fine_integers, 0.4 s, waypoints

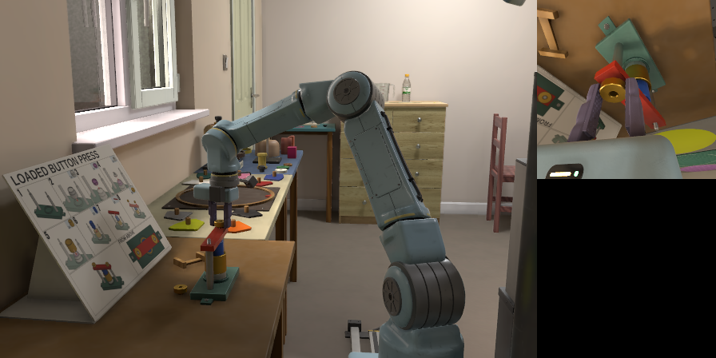R 473 -315 140, 0 0 -100, -93 37 0, 29. Camera 216 930 491, 12 -97 -19, -99 -12 -1
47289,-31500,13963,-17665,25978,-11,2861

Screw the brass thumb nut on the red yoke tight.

48311,-30659,13955,-5398,30945,-10,2213
